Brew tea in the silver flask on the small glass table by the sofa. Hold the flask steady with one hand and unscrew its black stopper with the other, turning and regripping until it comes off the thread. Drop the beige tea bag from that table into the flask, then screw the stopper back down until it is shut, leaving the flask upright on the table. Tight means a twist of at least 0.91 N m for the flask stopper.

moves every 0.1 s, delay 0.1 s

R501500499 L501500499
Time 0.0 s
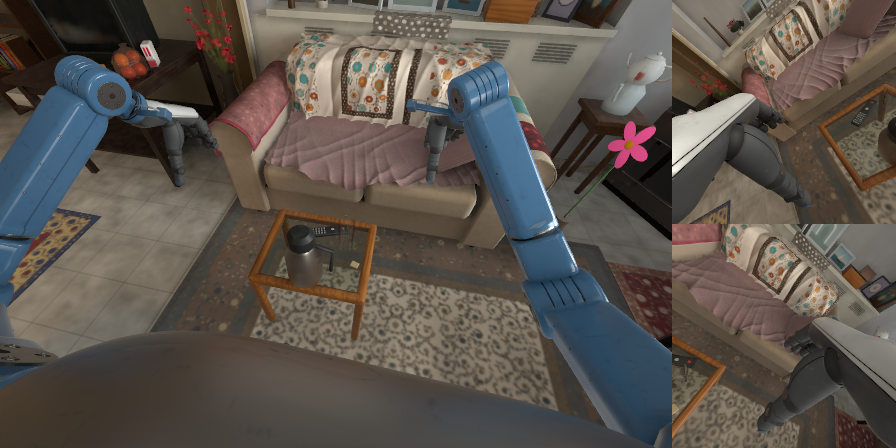C549 R567618418501600499521500598136t521485675i530648677m506649678r482650673l460647646e607622309 L404614410500600499478499402136t521515675i530352677m506351678r482350673l460353646e344605298

R499501498501500501500 L502500498500502500500
R497502496501501502500 L505499497500506500500
R492504492502501505500 L510499496500513500500
R487506489503502508500 L516499494500521500500
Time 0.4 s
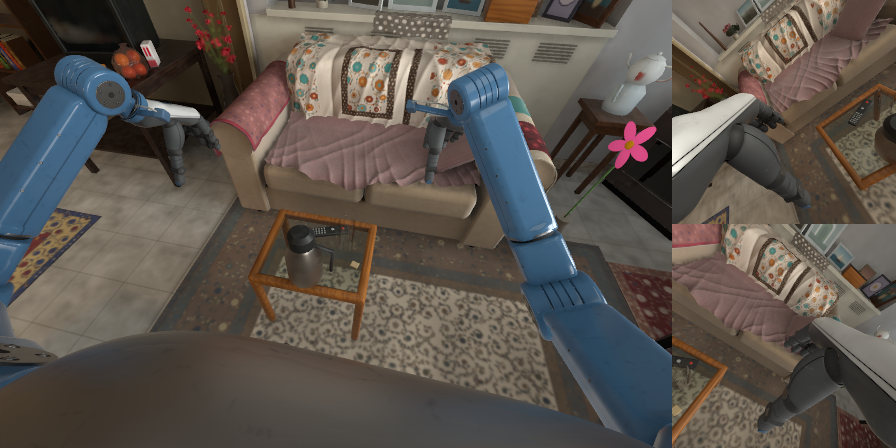C549 R565618416497600501522499598136t521485675i530648677m506649678r482650673l460647646e606624307 L406614409500600499468499405136t521515675i530352677m506351678r482350673l460353646e344605298

R483508486504503510500 L521499493501528500500
R479509484505503512500 L524498492501532500500
R477511483505503513500 L526498491500534499500e512501521
R478512483505504513500 L526498491499535499500e516503526
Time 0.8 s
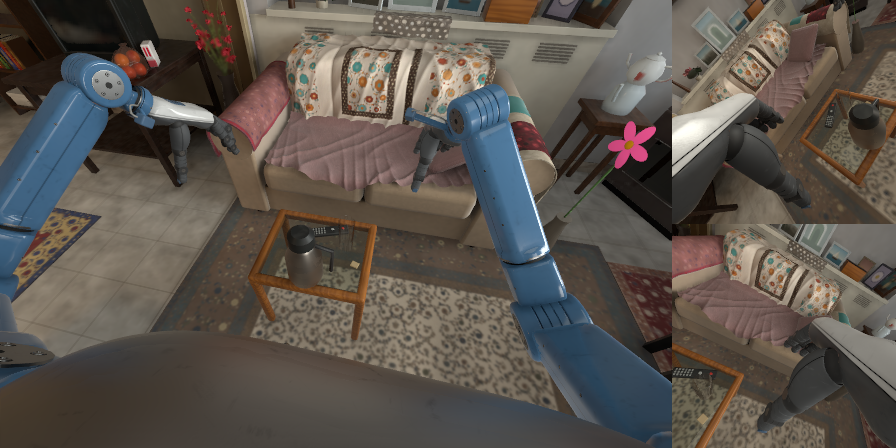C549 R556621411483598508526497596136t521485675i530648677m506649678r482650673l460647646e603632301 L414613407499600500433499425136t521515675i530352677m506351678r482350673l460353646e345604301

R478511483505504514500e495521477 L527499492500536499500e520503529
R477511483505503514500e504516477 L527498492500535499500e522502532
R478511482505503513500e499518476 L527498491499535499500e525502534
R477512482505503513500 L527498491499535500500e528501536
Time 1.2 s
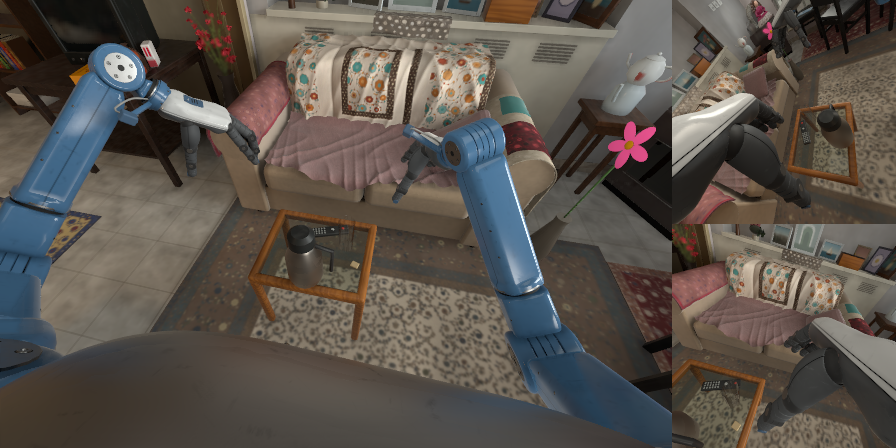C549 R544626404463591518533495594136t521484675i530648677m506649678r482650673l460647646e600644287 L427612403500600500403500477136t521515675i530352677m506351678r482350673l460353646e354605315

R476511483506503514500 L528498491499535500500e524491536
R477512483506503514500e486522470 L528498491499536500500e516478534
R477512482505503514500e499515471 L527498492500536500500e513470533
R477512482505503514500e497514470 L527497492500535500500e515469532
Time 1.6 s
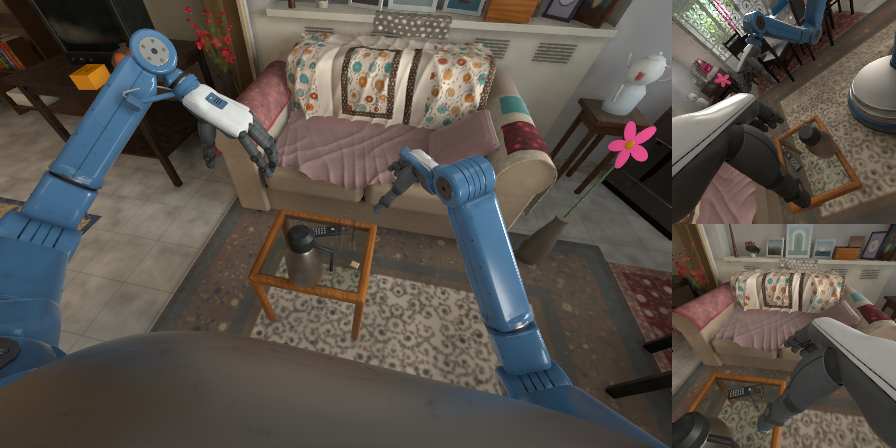C549 R532630397447580528539494592136t521484675i530648677m506649678r482650673l460647646e596654273 L439611400499600501405499531136t521515675i530351677m506351678r482350673l460353646e361598329

R477512483505503514500e486518467 L527497491499534500500e518470532
R476513483506503514500e483518466 L527498491499535499500e521470533
R475513483506504514500e494513468 L527499492499535499500e524470532
R476513482505504514500e492512467 L527498492499535500500e527470532
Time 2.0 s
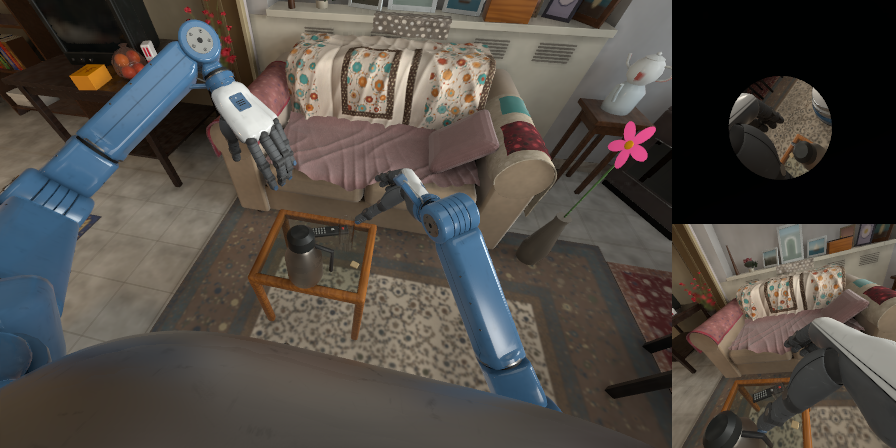C549 R522634392435567536544495590136t521484675i530649677m506649678r482650673l460647646e592660262 L448611397500600501429500571136t521515675i530351677m506351678r482350673l460353646e367588338

R478512483505503513500e489511469 L526497492500533501500e528470529
R479512485505503512500e494508473 L525498492500531501500e527471526
R479511486505503512500e494506474 L524498492500530500500e526465524
R479511485505503512500e494505475 L524498492500530500500e525457522
